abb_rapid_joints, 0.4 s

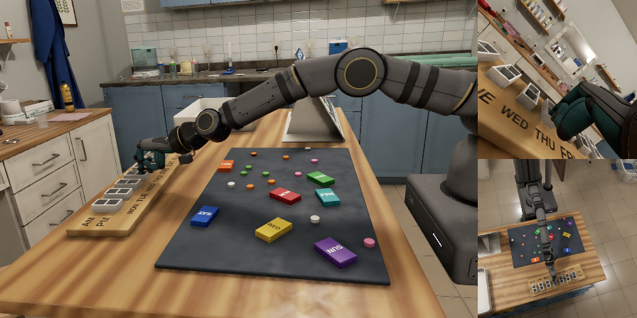R joints 3 64 0 52 34 -3 -33, 788 -31 34, 49 -4 -87, 87 -7 50, 0, tips 18 37 68, 15 40 104, 5 37 63. Torso joints 504. Base. Camera 418 685 332, 17 -92 -34, -99 -16 -6
MoveAbsJ [3.1,63.6,0.3,52.4,33.5,-3.2,-33.0], vmax, fine, tool0;
g_MoveTo 0.0;
Set_thumb [18.1,36.9,67.6];
Set_index [14.5,39.6,104.4];
Set_middle [5.4,37.0,62.5];
Set_torso [503.6];
Set_base [0.0,0.0,0.0];

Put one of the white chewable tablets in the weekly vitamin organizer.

MoveAbsJ [-0.7,59.9,-7.4,57.3,37.0,2.8,-30.3], vmax, fine, tool0;
Set_thumb [18.2,37.2,67.6];
Set_index [13.9,41.1,105.0];
Set_middle [5.4,37.0,62.4];
Set_base [0.1,0.0,0.0];
